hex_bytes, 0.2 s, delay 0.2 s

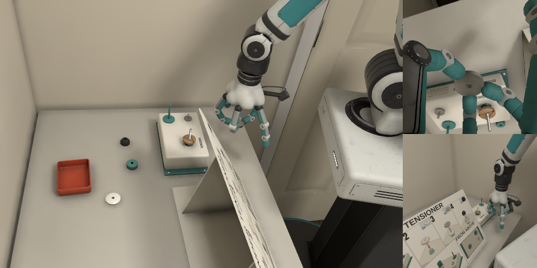R 182 656 793, 0 100 -1, -85 -1 -53, 28, tips 0 -22 132, 89 -29 145, 13 17 131, -13 18 132, -90 -29 145. Base. Camera 1550, 8 66 75, 99 -12 0

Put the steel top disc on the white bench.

804808A0280680A809EA2800800800800800800800800800800800800800800800800800800
